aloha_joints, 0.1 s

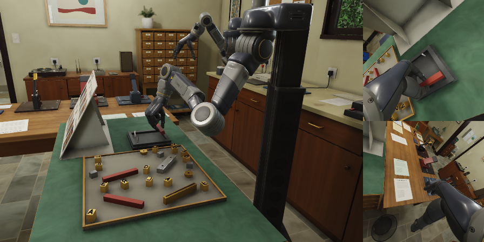R joints 93 72 -43 122 75 -108 27, 340 -401 312, 0 0 -100, 97 -26 0, 96, tips 15 -12 123, 21 106 124, 4 106 125, -13 107 122, -28 104 102. L joints 33 42 -76 104 23 -105 72, 430 98 59, -27 -11 -96, -89 -35 29, 4, tips 15 -33 124, 16 -59 125, 7 -45 63, -10 -42 56, -22 -41 51. Torso joints 582. Base. Camera 297 1156 446, 3 -95 -32, -100 -4 2
[0.572, 0.733, -1.321, 1.813, 0.407, -1.824, 1.253, 0.04, 0.015, -0.033, 0.124, 0.016, -0.059, 0.125, 0.007, -0.045, 0.063, -0.010, -0.042, 0.056, -0.022, -0.041, 0.051, 1.617, 1.261, -0.751, 2.131, 1.311, -1.878, 0.465, 1.00, 0.015, -0.012, 0.123, 0.021, 0.106, 0.124, 0.004, 0.106, 0.125, -0.013, 0.107, 0.122, -0.028, 0.104, 0.102, 0.582, 0.000, 0.000, 0.000]

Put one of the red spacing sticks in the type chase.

[0.618, 0.701, -1.343, 1.834, 0.388, -1.784, 1.242, 0.00, 0.016, -0.047, 0.120, 0.018, -0.045, 0.120, 0.007, -0.045, 0.063, -0.011, -0.042, 0.056, -0.022, -0.041, 0.051, 1.617, 1.261, -0.750, 2.132, 1.312, -1.879, 0.466, 1.00, 0.015, -0.012, 0.123, 0.021, 0.106, 0.124, 0.004, 0.106, 0.125, -0.013, 0.107, 0.122, -0.028, 0.104, 0.102, 0.582, 0.000, 0.000, 0.000]
